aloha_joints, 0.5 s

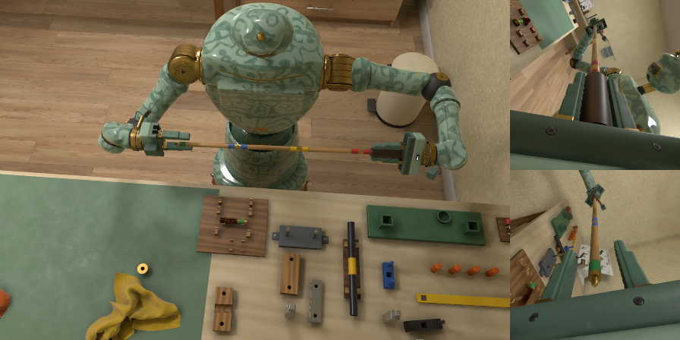R joints 40 35 15 124 -82 97 -151, 423 -195 252, 0 100 1, 1 -1 100, 46. L joints -13 82 41 103 -38 98 125, 420 336 258, 1 -100 -2, -60 -2 80, 25. Torso joints 163. Base. Camera 1042 39 1295, -46 -3 -89, -7 100 0
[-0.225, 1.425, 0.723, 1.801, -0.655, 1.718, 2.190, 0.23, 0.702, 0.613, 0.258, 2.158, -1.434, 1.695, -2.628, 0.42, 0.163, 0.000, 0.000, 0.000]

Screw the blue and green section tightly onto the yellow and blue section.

[-0.224, 1.422, 0.720, 1.801, -0.648, 1.717, 2.187, 0.00, 0.735, 0.615, 0.216, 2.114, -1.433, 1.709, -2.669, 0.42, 0.163, 0.000, 0.000, 0.000]
